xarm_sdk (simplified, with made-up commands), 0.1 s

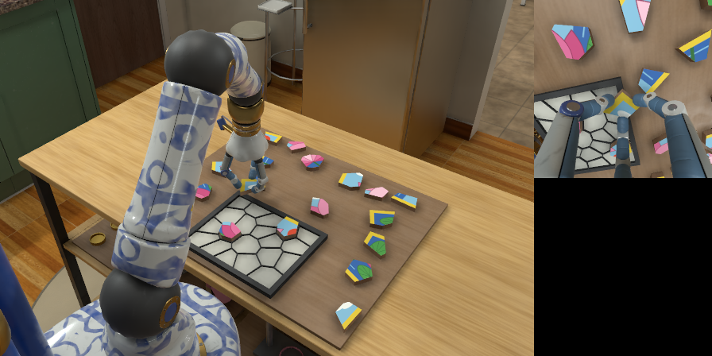R 498 157 66, 2 4 -100, 74 -67 -1, 32, tips 0 -22 147, 21 13 146, -22 12 147. Base. Camera -217 -460 828, 62 48 -62, 61 -80 -2
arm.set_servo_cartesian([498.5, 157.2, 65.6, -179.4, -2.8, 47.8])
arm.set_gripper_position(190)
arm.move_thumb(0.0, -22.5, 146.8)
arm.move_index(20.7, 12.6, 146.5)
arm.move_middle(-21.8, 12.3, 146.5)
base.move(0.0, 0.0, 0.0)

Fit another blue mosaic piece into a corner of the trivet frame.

arm.set_servo_cartesian([482.7, 158.7, 65.4, -179.2, -3.3, 26.0])
arm.set_gripper_position(103)
arm.move_thumb(0.0, -14.4, 143.5)
arm.move_index(9.4, 7.0, 141.6)
arm.move_middle(-10.5, 6.2, 141.6)
base.move(-0.1, 0.0, 0.0)
